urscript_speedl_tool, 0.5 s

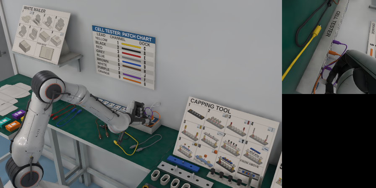R 34 907 1341, 83 39 40, -43 0 90, 0, tips 22 55 154, 26 75 157, 10 62 96, -14 59 86, -31 58 77. Base. Camera 983, 0 49 87, 100 1 0

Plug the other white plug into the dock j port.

speedl(in_tool([0.002, 0.000, -0.004, 0.00, 0.00, 0.00]), a=5)
rq_move(255)
set_thumb([0.001, 0.007, -0.004])
set_index([0.002, -0.006, -0.004])
set_middle([0.000, 0.002, -0.004])
set_ring([0.000, 0.002, -0.005])
set_little([0.001, 0.000, -0.003])
set_base([0.000, 0.000, 0.000])
